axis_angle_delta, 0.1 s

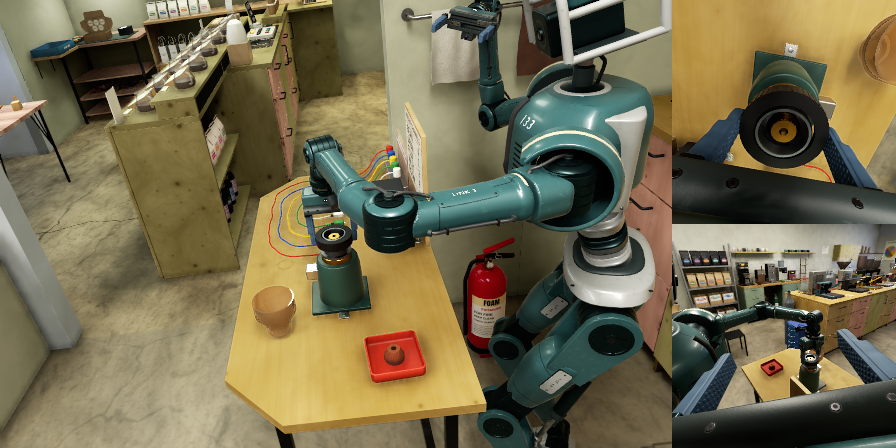R 306 -244 521, 19 98 -7, 96 -18 21, 110. L 516 182 176, 0 0 -100, 94 35 0, 83. Base. Camera 87 1086 798, 36 -78 -51, -93 -35 -12

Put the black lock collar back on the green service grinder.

right position: 0.0 0.0 0.0
left position: 0.0 0.0 -0.5; gripper: 7.3
base: 0.0 0.0 0.0
